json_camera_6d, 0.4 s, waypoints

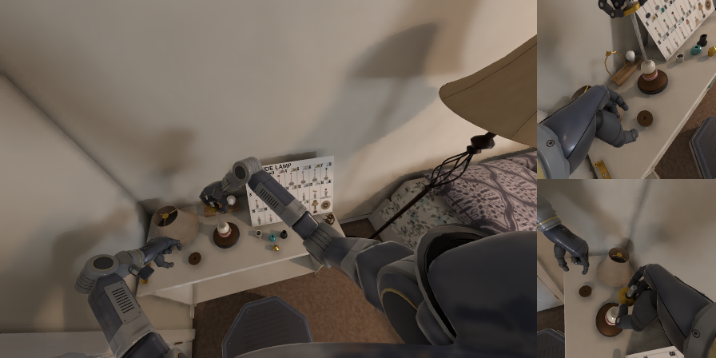R -201 112 660, -15 84 53, -89 -34 29, 20, tips 17 23 107, 17 70 108, 6 45 63, -10 42 57, -22 41 52. L -344 283 660, 20 65 73, -20 76 -62, 26, tips 15 -18 124, 15 -76 126, 6 -44 74, -10 -40 66, -21 -39 60. Base. Camera 832, 0 -64 -77
{"right": {"position": [-0.201, 0.112, 0.660], "rotation": [-0.425, 0.428, -0.797, -0.893, -0.343, 0.292], "gripper": 0.020, "thumb": [0.017, 0.023, 0.107], "index": [0.017, 0.070, 0.108], "middle": [0.006, 0.045, 0.063], "ring": [-0.010, 0.042, 0.057], "little": [-0.022, 0.041, 0.052]}, "left": {"position": [-0.344, 0.283, 0.660], "rotation": [0.958, 0.024, -0.286, -0.205, 0.757, -0.621], "gripper": 0.026, "thumb": [0.015, -0.018, 0.124], "index": [0.015, -0.076, 0.126], "middle": [0.006, -0.044, 0.074], "ring": [-0.010, -0.040, 0.066], "little": [-0.021, -0.039, 0.060]}, "base": [0.000, 0.000, 0.000]}

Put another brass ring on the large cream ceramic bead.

{"right": {"position": [-0.201, 0.164, 0.722], "rotation": [-0.417, 0.392, -0.820, -0.893, -0.343, 0.290], "gripper": 0.005, "thumb": [0.017, 0.028, 0.105], "index": [0.018, 0.063, 0.106], "middle": [0.006, 0.045, 0.064], "ring": [-0.011, 0.043, 0.056], "little": [-0.022, 0.042, 0.051]}, "left": {"position": [-0.343, 0.283, 0.660], "rotation": [0.957, 0.021, -0.291, -0.205, 0.758, -0.619], "gripper": 0.026, "thumb": [0.015, -0.018, 0.124], "index": [0.015, -0.076, 0.126], "middle": [0.006, -0.044, 0.073], "ring": [-0.010, -0.040, 0.065], "little": [-0.021, -0.039, 0.060]}, "base": [-0.001, 0.000, 0.000]}
